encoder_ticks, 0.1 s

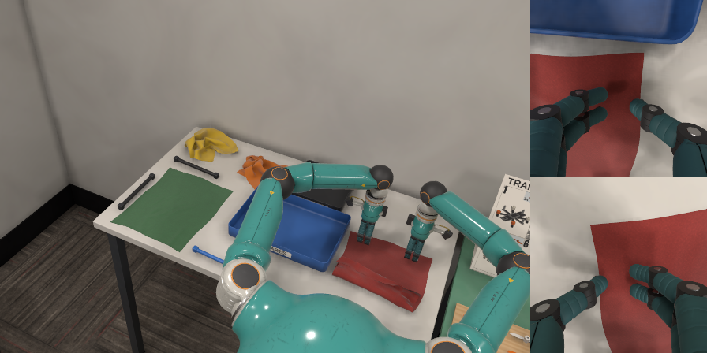R joints 121 51 -79 81 97 -90 -120, 593 -107 26, 0 0 -100, -100 6 0, 22, tips 0 -20 145, 12 19 146, -12 19 146. L joints 127 42 -85 75 -79 86 60, 591 42 29, 0 0 -100, 100 0 0, 23, tips 0 20 145, 12 -19 147, -12 -19 147. Torso joints 322. Base. Camera -567 -84 1163, 71 29 -64, 42 -91 5
3425,2629,1153,2966,3151,1029,681,22,0,-20,145,12,19,146,-12,19,146,3488,2531,1086,2902,1148,3030,2728,23,0,20,145,12,-19,147,-12,-19,147,322,0,0,2048

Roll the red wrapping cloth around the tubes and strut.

3422,2630,1153,2967,3149,1031,680,22,0,-21,145,12,19,146,-12,19,146,3484,2532,1085,2903,1146,3027,2726,23,0,20,145,12,-20,147,-12,-20,147,322,0,0,2048
